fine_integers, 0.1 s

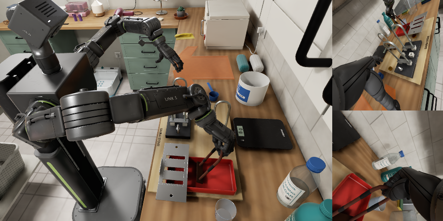R 636 -215 1072, 0 -35 -94, 95 -28 11, 0, tips 13 35 104, 20 41 105, 5 40 105, -9 35 48, -18 34 44. L 442 259 1094, 0 0 -100, -78 62 0, 81, tips 13 31 89, 18 -110 90, 3 -111 90, -11 -111 88, -25 -103 72. Base. Camera 511 -586 1601, -8 73 -68, 100 6 -6
63631,-21515,107170,22877,16825,-2958,0,1277,3484,10398,2028,4051,10507,539,4048,10468,-884,3535,4837,-1808,3413,4414,44158,25912,109408,-13651,28282,-17,8060,1280,3113,8890,1757,-11014,8998,325,-11056,9049,-1093,-11071,8767,-2543,-10349,7193,0,0,0

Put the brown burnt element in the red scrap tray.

67585,-21779,104941,22635,16442,-2223,0,1351,4134,10222,1893,3684,10380,499,3752,10309,-902,3553,4807,-1726,3397,4470,44110,25910,109438,-13651,28286,-21,8060,1237,3110,8832,1757,-11012,9001,327,-11057,9044,-1087,-11084,8758,-2617,-10522,6926,10,-15,0
